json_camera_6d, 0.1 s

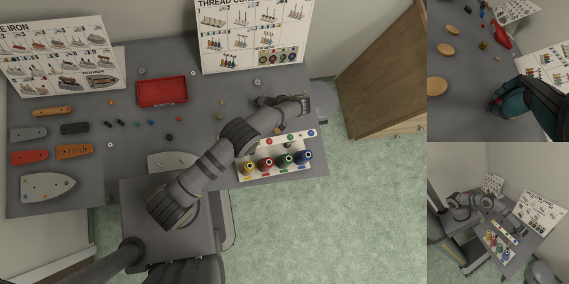R 190 -132 1130, -1 20 98, -83 -54 10, 8, tips 13 30 104, 18 52 105, 3 51 105. Base. Camera 1095, 0 -20 -98
{"arm": {"position": [0.190, -0.132, 1.130], "rotation": [-0.552, 0.816, -0.168, -0.834, -0.543, 0.100], "gripper": 0.008, "thumb": [0.013, 0.030, 0.104], "index": [0.018, 0.052, 0.105], "middle": [0.003, 0.051, 0.105]}, "base": [0.000, 0.000, 0.000]}

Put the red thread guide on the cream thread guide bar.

{"arm": {"position": [0.191, -0.132, 1.128], "rotation": [-0.552, 0.816, -0.168, -0.834, -0.543, 0.101], "gripper": 0.000, "thumb": [0.014, 0.042, 0.101], "index": [0.017, 0.045, 0.103], "middle": [0.004, 0.045, 0.103]}, "base": [0.000, 0.000, 0.000]}
